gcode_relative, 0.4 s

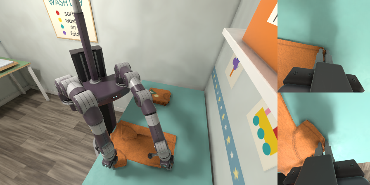R 454 -96 794, 0 0 -100, 67 -74 0, 11. L 642 211 798, 23 22 -95, 68 -73 0, 10. Base. Camera 841 -118 1662, -68 38 -63, 49 87 0

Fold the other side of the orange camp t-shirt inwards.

T1 G91 G1 X-2.9 Y3.3 Z-0.5 A0.0 B0.0 C0.0 S5.1
T2 G91 G1 X-3.9 Y3.8 Z0.1 A0.1 B-0.1 C0.0 S5.2
